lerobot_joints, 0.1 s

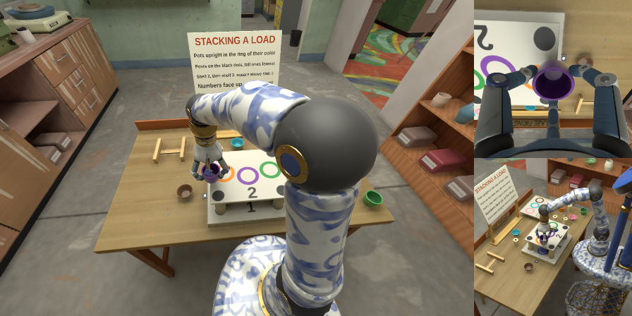R joints -24 10 5 108 0 61 -32, 410 194 228, 0 1 -100, 48 88 1, 57, tips 0 -36 147, 31 18 147, -32 19 147. Torso joints 591. Base. Head -6 49. Camera 18 143 738, 66 -7 -75, -10 -99 0
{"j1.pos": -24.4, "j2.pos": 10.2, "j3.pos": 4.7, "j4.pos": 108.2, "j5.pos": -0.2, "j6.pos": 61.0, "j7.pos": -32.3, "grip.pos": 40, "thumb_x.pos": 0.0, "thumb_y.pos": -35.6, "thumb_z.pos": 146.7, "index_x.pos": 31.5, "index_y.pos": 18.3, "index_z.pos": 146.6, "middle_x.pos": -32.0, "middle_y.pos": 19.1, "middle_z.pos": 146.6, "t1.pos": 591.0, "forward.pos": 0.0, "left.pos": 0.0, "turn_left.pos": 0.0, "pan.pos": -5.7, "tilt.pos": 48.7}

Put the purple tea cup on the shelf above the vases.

{"j1.pos": -19.3, "j2.pos": 7.5, "j3.pos": 2.0, "j4.pos": 109.8, "j5.pos": 0.1, "j6.pos": 62.5, "j7.pos": -40.2, "grip.pos": 30, "thumb_x.pos": 0.0, "thumb_y.pos": -22.6, "thumb_z.pos": 143.3, "index_x.pos": 15.9, "index_y.pos": 8.6, "index_z.pos": 141.9, "middle_x.pos": -16.0, "middle_y.pos": 9.0, "middle_z.pos": 141.6, "t1.pos": 591.0, "forward.pos": 0.0, "left.pos": 0.0, "turn_left.pos": 0.0, "pan.pos": -5.7, "tilt.pos": 48.7}
